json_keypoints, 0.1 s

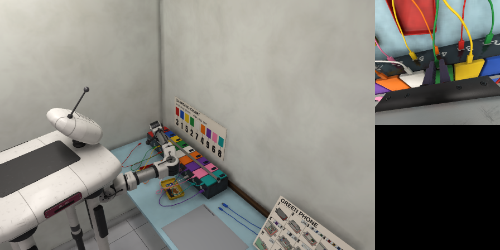R 819 187 112, 29 -5 -96, 17 99 0, 11. Base. Camera -247 -981 1297, 63 57 -53, 68 -73 3
{"arm": {"points": [783.6, 193.5, 227.0, 816.0, 171.9, 112.5, 821.2, 202.4, 112.4]}, "base": [0.0, 0.0, 0.000]}

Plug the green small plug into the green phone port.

{"arm": {"points": [791.8, 190.9, 226.7, 825.9, 174.9, 112.4, 829.4, 194.6, 112.4]}, "base": [0.1, 0.1, 0.000]}
